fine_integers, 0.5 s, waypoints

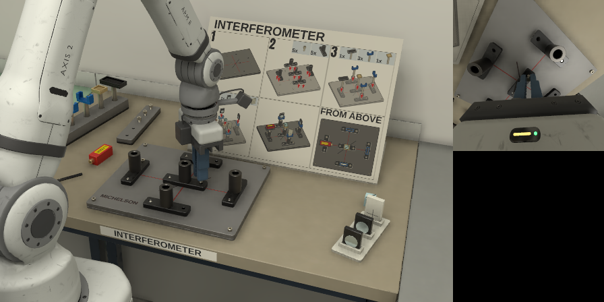R 461 -137 49, 0 0 -100, -77 -63 0, 8. Base. Camera -489 -426 670, 84 21 -50, 25 -97 1
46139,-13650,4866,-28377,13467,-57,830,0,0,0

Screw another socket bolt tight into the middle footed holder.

46163,-13654,3561,-28383,13507,-23,0,37,0,0
